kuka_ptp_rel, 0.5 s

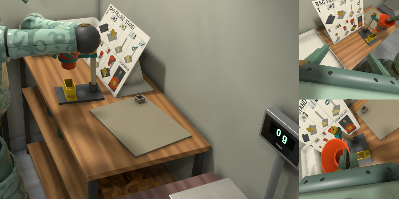R joints 102 11 -102 134 77 -110 -6, 391 31 213, 65 25 -72, -7 -92 -38, 6. L joints -49 52 83 125 146 -94 165, 308 448 309, 59 -50 -63, -67 -74 -5, 110. Torso joints 307. Camera 103 -1533 1003, 32 79 -52, 94 -33 8

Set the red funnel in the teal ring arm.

R: PTP_REL {A1 0.10, A2 0.17, A3 0.09, A4 0.03, A5 0.23, A6 0.24, A7 -0.45}
R: GRIP(36.1)
L: PTP_REL {A1 -0.03, A2 -0.14, A3 0.15, A4 0.12, A5 0.10, A6 -0.08, A7 0.03}
